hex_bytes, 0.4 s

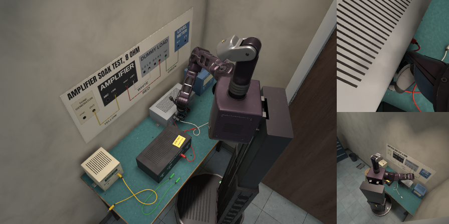R 27 1193 897, -50 82 -28, 58 56 60, 9, tips 14 24 91, 15 55 92, 6 36 61, -8 35 53, -18 33 48. Base. Camera 1234, -1 78 63, 100 2 0

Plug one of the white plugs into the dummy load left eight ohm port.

7BA80A7F4800800800D7E7F08037F97F281D7FF800800800800805814800800800800800800
